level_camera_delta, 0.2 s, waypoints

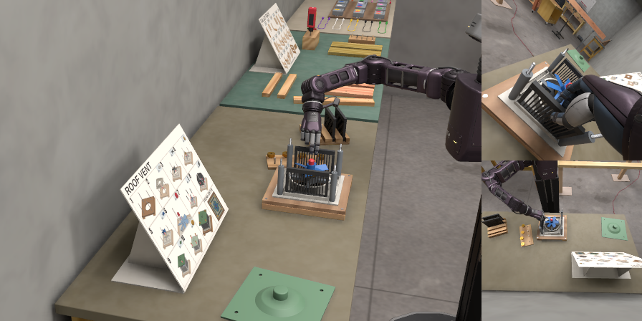R 253 824 1845, 1 100 -7, -11 -7 -99, 18, tips 14 27 104, 18 58 106, 3 56 105, -8 34 56, -17 33 50. Base. Camera 951, 1 43 90, 100 -2 0

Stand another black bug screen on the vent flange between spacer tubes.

R498476507500503500505t500495500i502498500m502500501r500500500l500500500 B500500500
